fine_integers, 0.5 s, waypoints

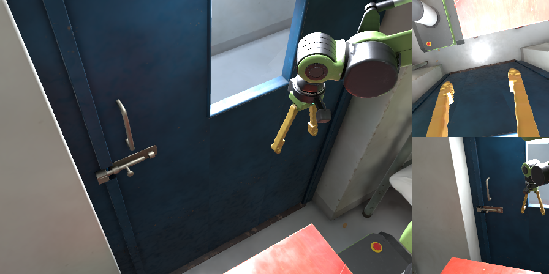R 397 412 1119, 0 0 -100, 0 100 0, 96. Camera -49 921 1906, 55 -31 -77, -50 -87 0
39667,41214,111873,9,-31405,-19,9600

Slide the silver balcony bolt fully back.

42358,41606,110171,154,-31167,-1362,9600
